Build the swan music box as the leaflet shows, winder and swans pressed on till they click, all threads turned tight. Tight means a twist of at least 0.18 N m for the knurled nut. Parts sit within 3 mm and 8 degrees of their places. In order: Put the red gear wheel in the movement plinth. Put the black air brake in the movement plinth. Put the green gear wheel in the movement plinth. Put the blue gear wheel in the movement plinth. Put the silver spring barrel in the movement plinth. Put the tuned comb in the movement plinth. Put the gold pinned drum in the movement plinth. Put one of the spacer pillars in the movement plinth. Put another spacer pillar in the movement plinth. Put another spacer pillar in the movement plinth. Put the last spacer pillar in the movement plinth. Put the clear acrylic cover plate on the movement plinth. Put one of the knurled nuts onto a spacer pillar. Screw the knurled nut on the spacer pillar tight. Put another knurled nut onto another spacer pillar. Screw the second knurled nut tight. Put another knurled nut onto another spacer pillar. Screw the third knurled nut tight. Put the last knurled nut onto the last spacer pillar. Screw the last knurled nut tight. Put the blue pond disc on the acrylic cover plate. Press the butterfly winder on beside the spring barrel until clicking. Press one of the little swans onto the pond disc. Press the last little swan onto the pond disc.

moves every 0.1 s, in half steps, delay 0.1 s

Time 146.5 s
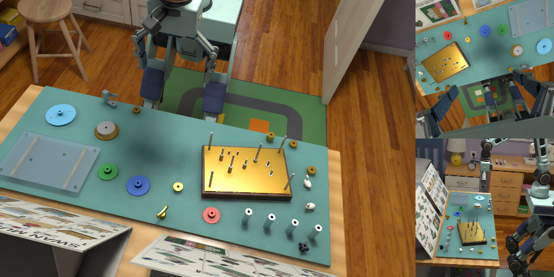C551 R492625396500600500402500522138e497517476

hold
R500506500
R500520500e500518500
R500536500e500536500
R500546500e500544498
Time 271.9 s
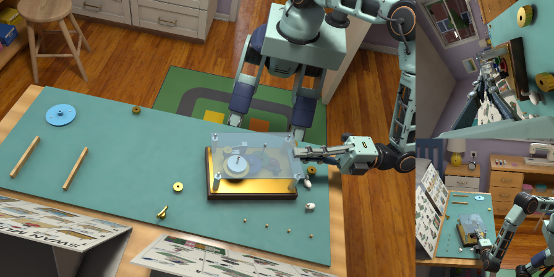C551 R574664372400497495497600499005e625590416

R500510500
R500512500
hold
hold
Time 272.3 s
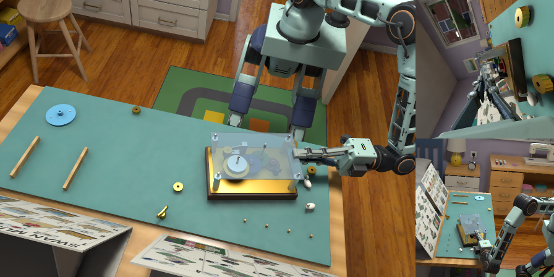C551 R574665372400495495495600499005e625592415

R500504500
R500498500
R500496500500500498500
R500496498500502500500
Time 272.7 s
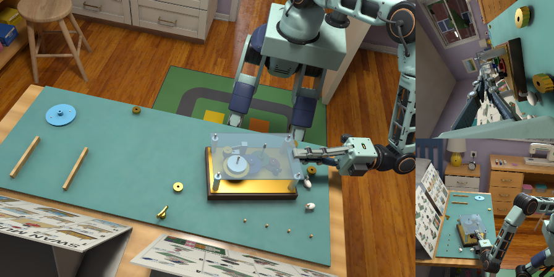C551 R574665372400497495497600499005e625591415

R500500498
R500504500
R500506500
R500506500500500502500
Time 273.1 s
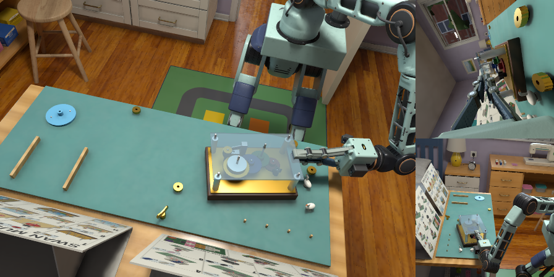C551 R574665372400497495497600500005e625592415

R500506500
hold
hold
R500502500500500500510
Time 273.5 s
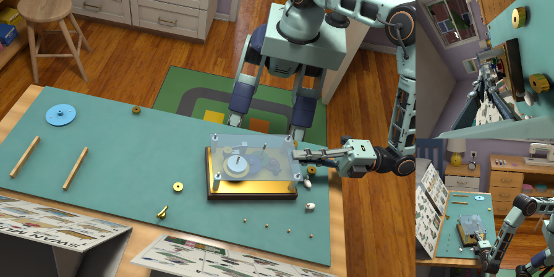C551 R574666372400496495496600500005e625593415

hold
hold
hold
R504500501
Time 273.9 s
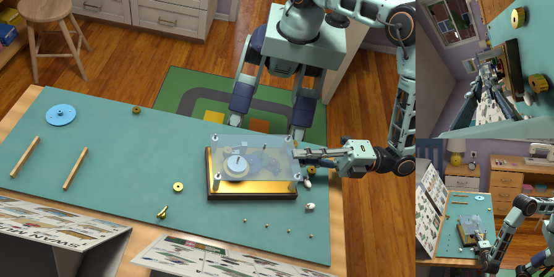C551 R574667372400496495496600500016e625593415

R517500502
R532498503e523502511
R542496502500500498500e537500518
R543496500497496497522e535496518
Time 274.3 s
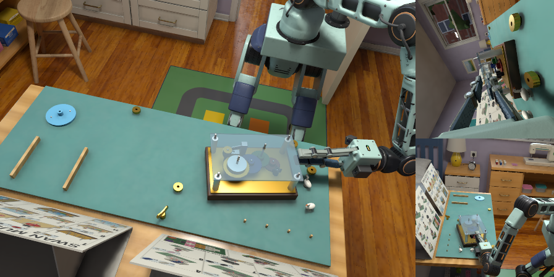C551 R578666372400496495496600500016e627593416

R538494489496480493500
R534492478495464487500
R534486471493450479500
R532488470493442473500
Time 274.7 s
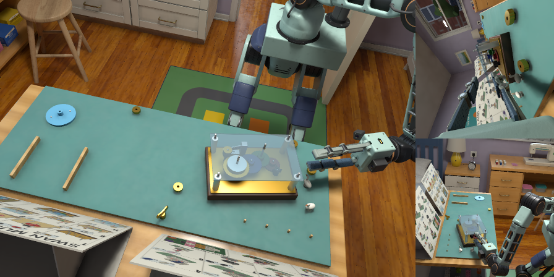C551 R587665369403503477504600497038e633587421

R530488472498438467500
R527490477506442464500
R531490482511442458500
R533494490517444459500
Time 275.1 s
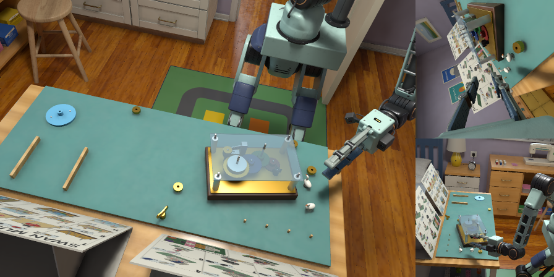C551 R593662363427526437530595505038e629565432

R539498499524446461500
R542502504528450464500
R542502511530454472500
R540502513532456478500
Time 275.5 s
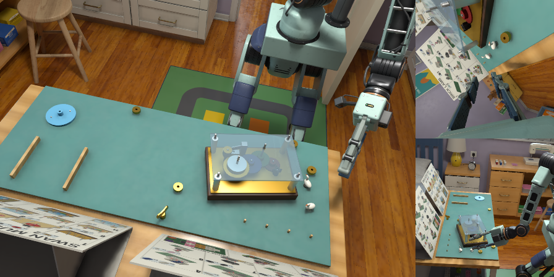C551 R602662363466554423548580536038e612545446

R534502514533456484500
R530500513533456490500
R526496514532458494500
R522492515532456496500
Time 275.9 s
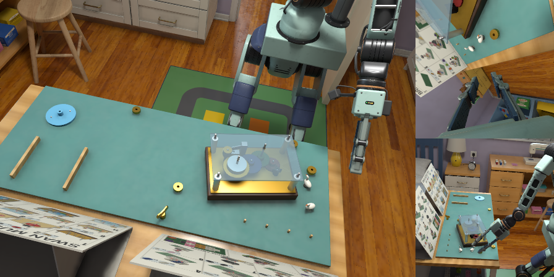C551 R609663367497574432538563567038e600537457

R520486516531454499500
R521484520529454501500
R526482524529454501500
R530480530532454503500
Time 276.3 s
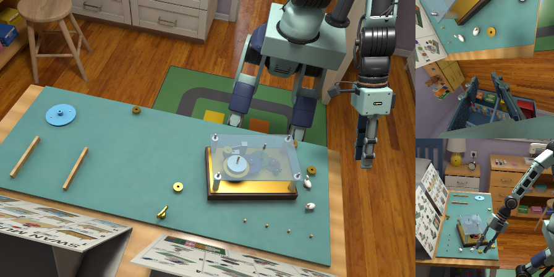C551 R614660371516587453511545588038e593534462

R532478540537456508500
R530476548539460515500
R522474548535468527500
R512474542530476532500
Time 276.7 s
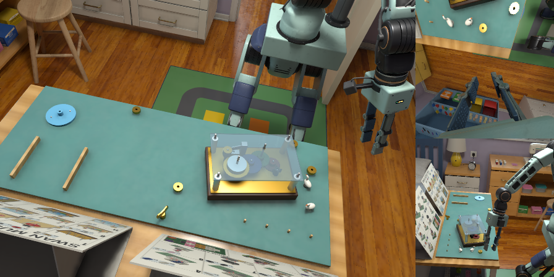C551 R620655379520596481483523596038e593534461

R505478528523486527500
R499484513513494520500
R499492504505498511500
R500496502503498505500
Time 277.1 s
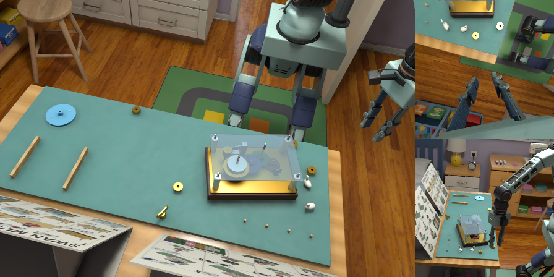C551 R620650386501600499469501595038e598535460

hold
R502500500500500500500
hold
R500500500
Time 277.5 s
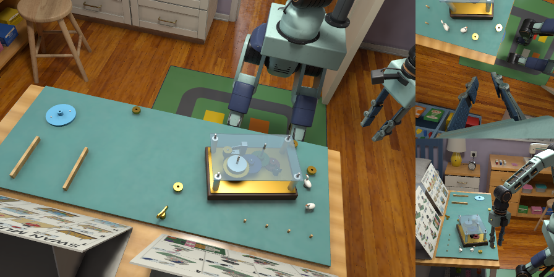C551 R620650386500600500468500595038e599535459

B500499500
B500495500
B500488500
B500479500
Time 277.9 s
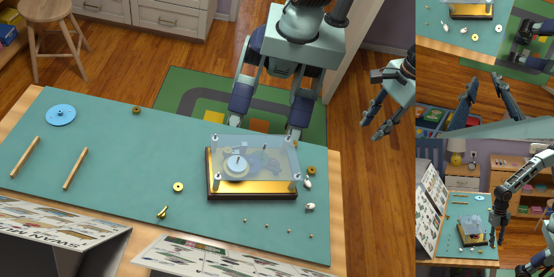C551 R619650387500600500468500595038e598535459

B499473500
B499472500
B499474500
B500479500
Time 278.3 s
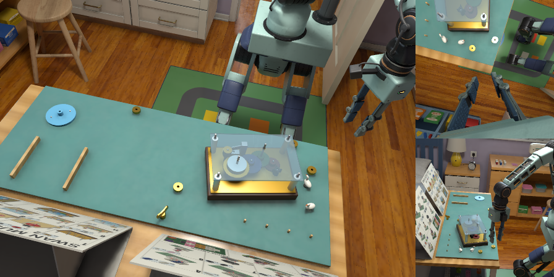C551 R609650389500600500468500595038e588535462

B500486500
B501494500
B510495501
B524489501
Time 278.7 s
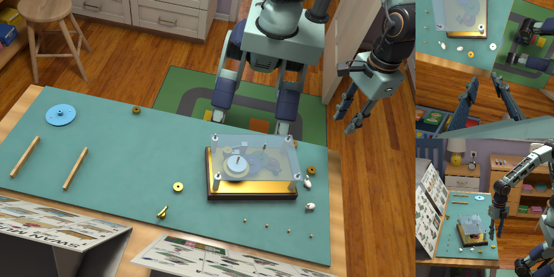C551 R603650390500600500468500595038e582535464

B536482500
B540480500
B537482500
B525487500
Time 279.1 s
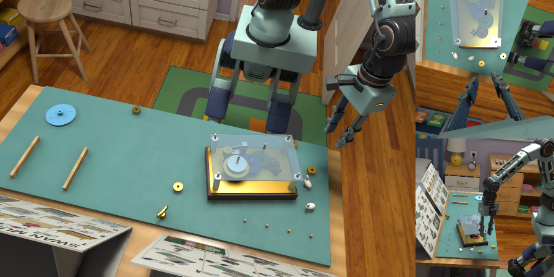C551 R592650377500600500468500595038e573535452

B510494500
hold
hold
hold
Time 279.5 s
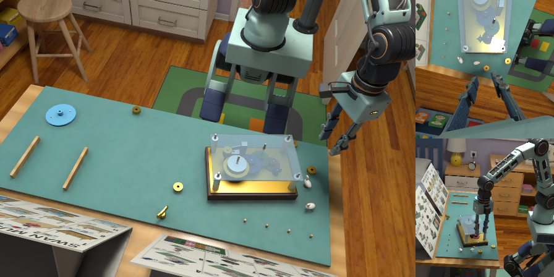C551 R589650373500600500468500595038e568535446

hold
hold
R500518500500494500500
R502540501500486500500
R502564501500478500500
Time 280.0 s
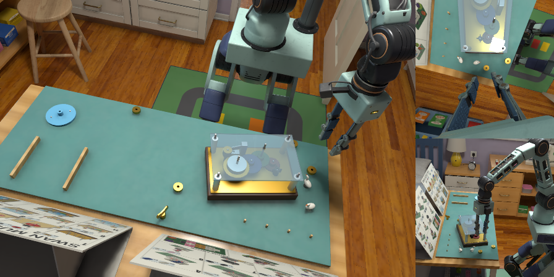C551 R589651373500600500466500594038e568536446

R502578501500474500500
R502578501500476500500
R505560503500480500500
R503540503500486500500
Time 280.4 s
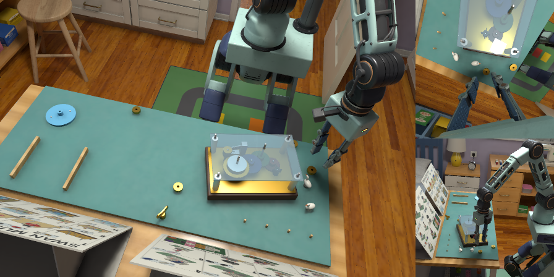C551 R590666373500600500451500587038e569540438

R502524500500492500500
R500512500
R500506500
hold
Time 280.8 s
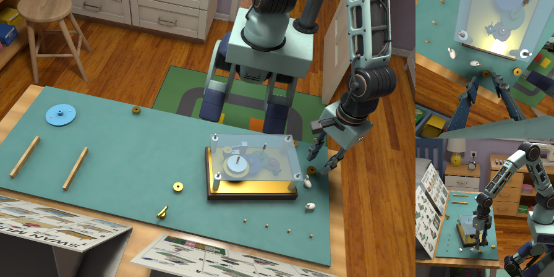C551 R590673374500600501444499583038e570542434

hold
hold
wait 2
R499514502
R495530505498500499500
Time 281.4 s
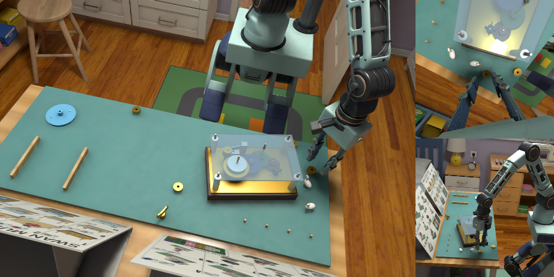C551 R590673374500600501445499583038e570542434

R495536505
R497532503
R500528500
R500520500
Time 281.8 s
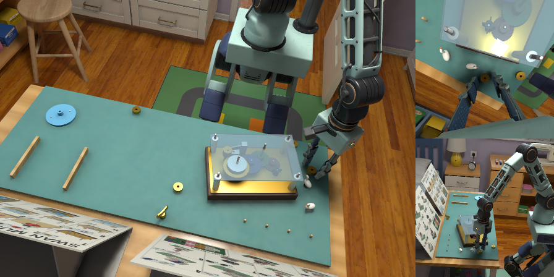C551 R589680375500600500445500583038e570544431

R500510500
hold
R502502500
R502500500500500500462
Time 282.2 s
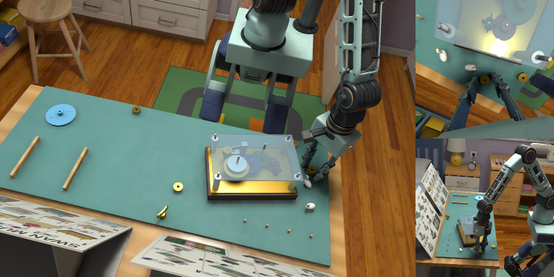C551 R589683375500600500445501583038e571546429

R500500500
hold
hold
hold
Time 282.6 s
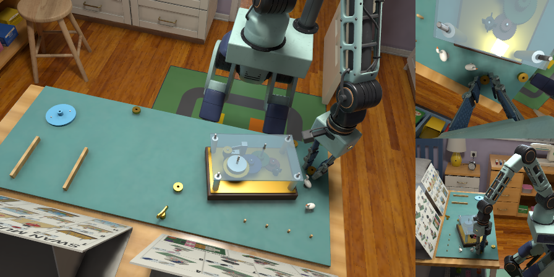C551 R590683375500600500445500583025e571546429

hold
hold
hold
R500480500
R500458500
